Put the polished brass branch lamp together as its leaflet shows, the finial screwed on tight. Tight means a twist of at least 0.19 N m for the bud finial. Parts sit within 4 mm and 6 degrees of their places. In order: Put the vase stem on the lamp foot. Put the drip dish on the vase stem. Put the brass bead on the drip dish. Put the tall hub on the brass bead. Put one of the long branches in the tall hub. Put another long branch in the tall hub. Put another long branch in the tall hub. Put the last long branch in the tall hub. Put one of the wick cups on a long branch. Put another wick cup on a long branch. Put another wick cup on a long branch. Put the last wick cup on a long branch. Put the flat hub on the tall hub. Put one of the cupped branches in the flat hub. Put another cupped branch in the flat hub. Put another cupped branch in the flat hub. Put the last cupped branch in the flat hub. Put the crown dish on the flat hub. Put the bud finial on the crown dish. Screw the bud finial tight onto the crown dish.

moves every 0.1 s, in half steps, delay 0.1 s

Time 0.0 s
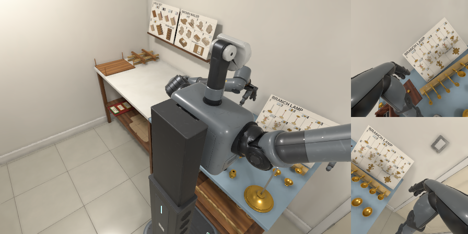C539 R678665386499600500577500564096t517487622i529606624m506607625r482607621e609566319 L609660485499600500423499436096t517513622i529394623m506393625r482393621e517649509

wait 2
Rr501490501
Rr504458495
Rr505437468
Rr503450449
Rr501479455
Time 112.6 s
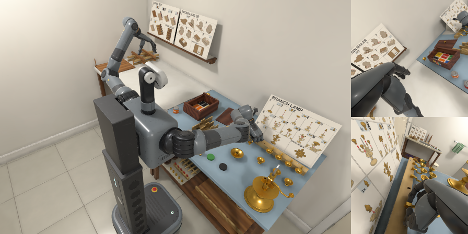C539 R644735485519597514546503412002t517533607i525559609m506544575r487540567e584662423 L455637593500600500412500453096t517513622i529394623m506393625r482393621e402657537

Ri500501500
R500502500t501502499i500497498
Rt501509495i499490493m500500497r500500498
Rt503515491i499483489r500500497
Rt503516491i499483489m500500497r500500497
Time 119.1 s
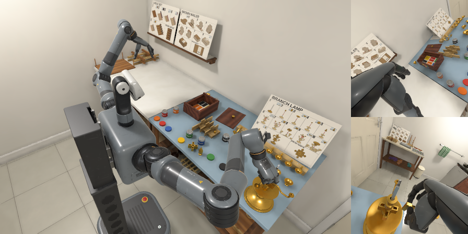C539 R609691377517598512546503411000t517536607i525556609m506545563r486543557e538635318 L452637572500600500407500463096t517513622i529394623m506393625r482393621e392657523

hold
R498500499 L500500500
hold
R503502502
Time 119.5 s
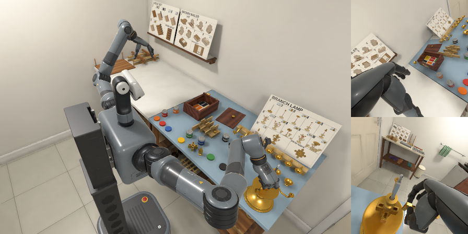C539 R610694375517598512546503411000t517536607i525556609m506545563r486543557e538636318 L452637572500600500407500463096t517513622i529394623m506393625r482393621e392657523

R516506512495494503500
R528512519491488505500
R523512516492490504500
R509508507
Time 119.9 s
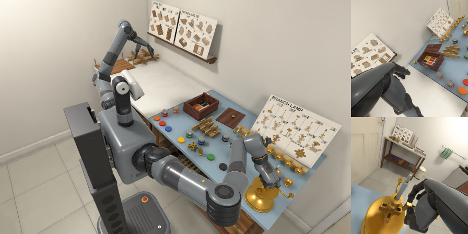C539 R613696377514599509550501413000t517536607i525556609m506545563r486543557e541637321 L452637572500600500407500463096t517513622i529394623m506393625r482393621e392657523

R500504500
R497504498
hold
R500502500
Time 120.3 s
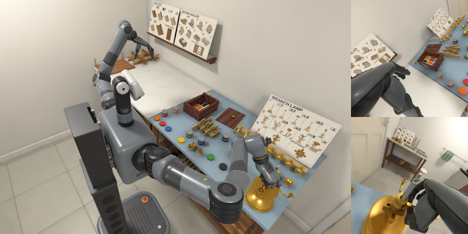C539 R614698378514599508552500414000t517536607i525556609m506545563r486543557e543637322 L452637572500600500407500463096t517513622i529394623m506393625r482393621e392657523

hold
hold
hold
R498504499
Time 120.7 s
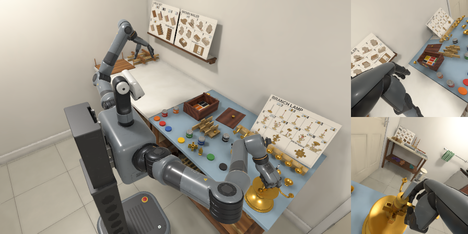C539 R614698378514599508552500414000t517536607i525556609m506545563r486543557e543637322 L452637572500600500407500463096t517513622i529394623m506393625r482393621e392657523

R500508500
R500512500
R500510500
R498510499
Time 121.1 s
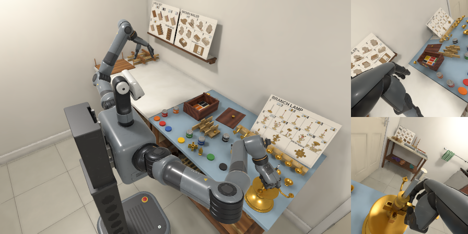C539 R614700378514599508552500414000t517536607i525556609m506545563r486543557e543637322 L452637572500600500407500463096t517513622i529394623m506393625r482393621e392657523

R498510499
R498512499
R498512499
R498512499
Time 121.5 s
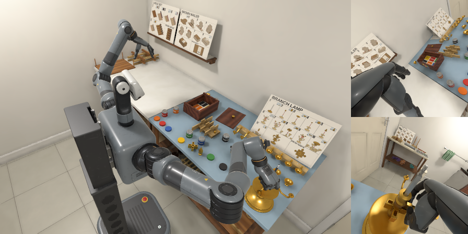C539 R614702378514599508552500414000t517536607i525556609m506545563r486543557e543638322 L452637572500600500407500463096t517513622i529394623m506393625r482393621e392657523

R498508499
R498506499500500500500
R500500500
hold
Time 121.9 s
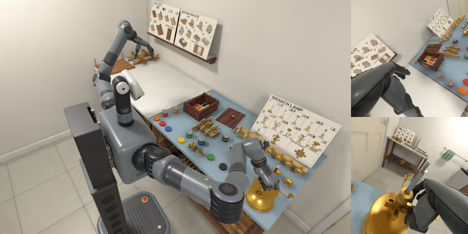C539 R614703378514599508552499414000t517535607i525556609m506545563r486543557e543638322 L452637572500600500407500463096t517513622i529394623m506393625r482393621e392657523

hold
hold
hold
hold
Rt502510496i499489493
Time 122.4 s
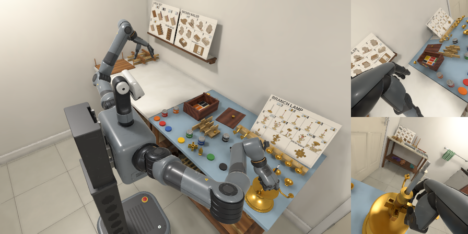C539 R614703378514599508552500414000t517535607i525556609m506545563r486543557e543638322 L452637572500600500407500463096t517513622i529394623m506393625r482393621e392657523

Rt500501500i500499500
Rt500499500i500501500
Rt500498500i500502500
Rt500498500i500502500
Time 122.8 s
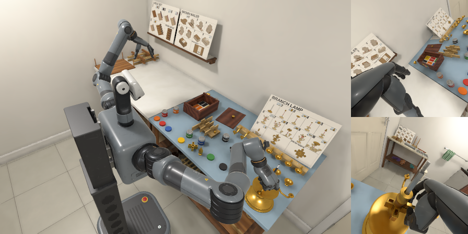C539 R614703378514599508552500414000t517534607i525557609m506545563r486543557e543638322 L452637572500600500407500463096t517513622i529394623m506393625r482393621e392657523

Rt500497500i500503500
Rt500495501i500504500
Rt500496500i500504500m500500502r500499502
Rt500499500m500499505r500499505
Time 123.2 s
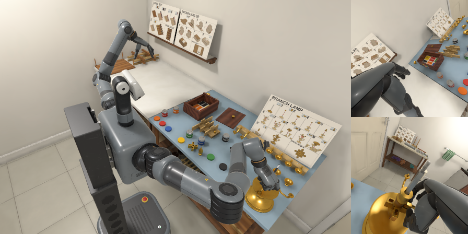C539 R614703378514599508552500414006t517530608i525561609m506545563r486543557e543638322 L452637572500600500407500463096t517513622i529394623m506393625r482393621e392657523

Rm500498507r500498506
Rm500499507r500499506
Rm500500506r500499505
hold
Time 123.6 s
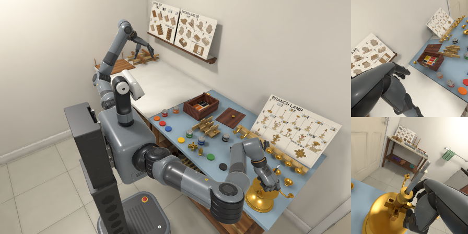C539 R614703378514599508552500414007t517530608i525563609m506543572r487541564e543638322 L452637572500600500407500463096t517513622i529394623m506393625r482393621e392657523

Rr500500502
Rm500500501
R495490496
R488470493
R483454489
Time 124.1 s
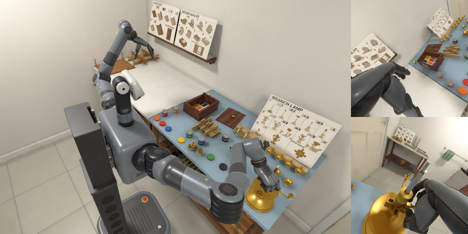C539 R614703378514599508552500414007t517530608i525563609m506544574r487540566e543638322 L452637572500600500407500463096t517513622i529394623m506393625r482393621e392657523

R481450488
R475452506500504500500
R464456546501508498500
R462476584503512500500
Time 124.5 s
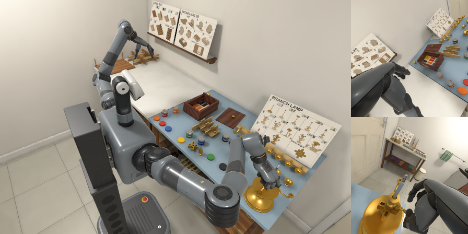C539 R610693376514599508551499414007t517530608i525563609m506544575r487540567e540636319 L452637572500600500407500463096t517513622i529394623m506393625r482393621e392657523

R472508613504516498500
R492532623504516498500e572508602
R516544622502516497500e568516617
R536546612502516497500e555520617
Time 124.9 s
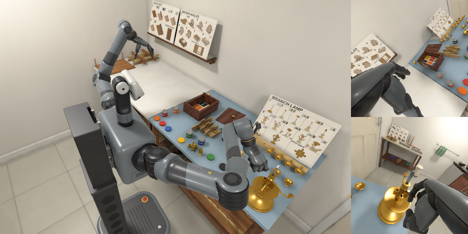C539 R604692399517598509541501409007t517530608i525563609m506544575r487540567e552637334 L452637572500600500407500463096t517513622i529394623m506393625r482393621e392657523

R550548598504514498500
R553542582504512498500
R546538564502510497500
R535526543502506497500
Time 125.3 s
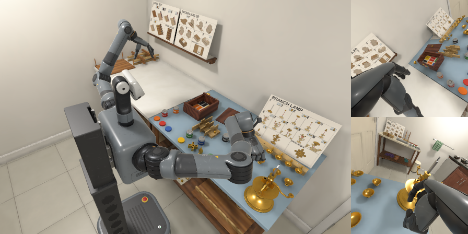C539 R613701418519598508532502405007t517530608i525563609m506544575r487540567e562642358 L452637572500600500407500463096t517513622i529394623m506393625r482393621e392657523

R516512518
R504502501
R501500496501500498500
hold
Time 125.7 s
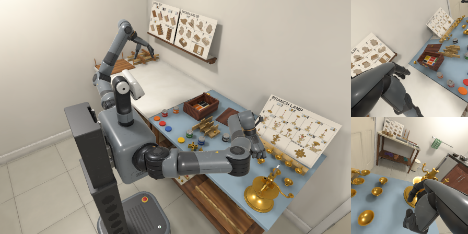C539 R619706426520598509528503404007t517530608i525563609m506544575r487540567e563645366 L452637572500600500407500463096t517513622i529394623m506393625r482393621e392657523

B502500504
B510500517
B521501536
R501502508 L501502506 B530501552
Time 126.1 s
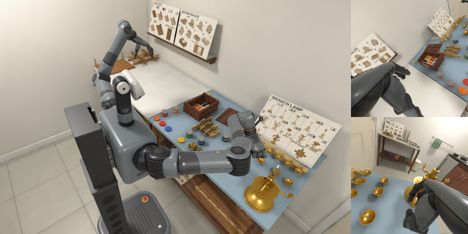C539 R619706427521597509529503404007t517530608i525563609m506544575r487540567e565645368 L451637572500600500407500463096t517513622i529394623m506393625r482393621e392657523

B535502559
L498504506 B536502558
B531501551
B522501534
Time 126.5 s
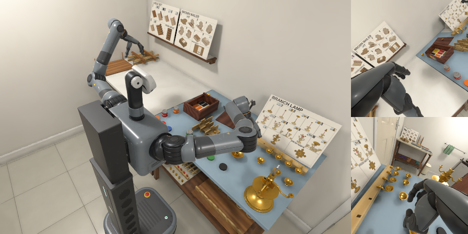C539 R624706469519597512545503411007t517530608i525563609m506544575r487540567e580646398 L432637581500600500415500447096t517513622i529394623m506393625r482393621e383657521

L501496493 B510500516
R502496491 L502496494
hold
hold
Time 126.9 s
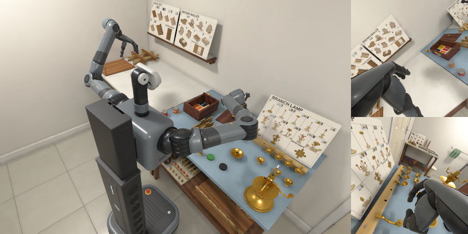C539 R624706483518597513551502414007t517530608i525563609m506544575r487540567e585645411 L425637584500600500419500441096t517513622i529394623m506393625r482393621e380657520

R499502502
hold
hold
hold
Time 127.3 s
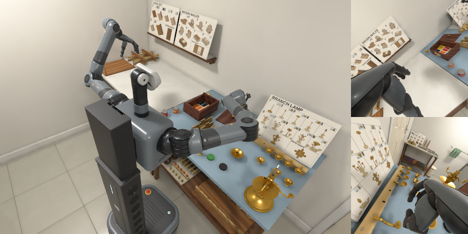C539 R624706482518597514551503414007t517530608i525563609m506544575r487540567e585645410 L426637583500600500419500442096t517513622i529394623m506393625r482393621e381657520

hold
hold
R513516523500504500500
R524532544501508498500
